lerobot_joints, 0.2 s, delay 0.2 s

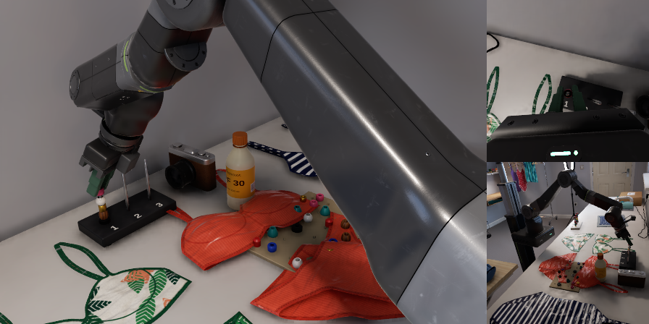R joints -3 65 47 20 43 142, 838 24 106, 43 25 -87, 49 -87 0, 16. Torso joints 457. Base. Camera 77 274 526, 70 -55 -45, -62 -78 -1
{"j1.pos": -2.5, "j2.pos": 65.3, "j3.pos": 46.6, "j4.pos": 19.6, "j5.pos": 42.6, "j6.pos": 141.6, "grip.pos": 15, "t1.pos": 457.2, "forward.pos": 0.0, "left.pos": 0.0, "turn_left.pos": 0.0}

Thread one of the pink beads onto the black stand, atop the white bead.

{"j1.pos": -2.5, "j2.pos": 65.8, "j3.pos": 46.6, "j4.pos": 19.8, "j5.pos": 42.2, "j6.pos": 141.4, "grip.pos": 28, "t1.pos": 457.2, "forward.pos": 0.2, "left.pos": 0.1, "turn_left.pos": 0.0}
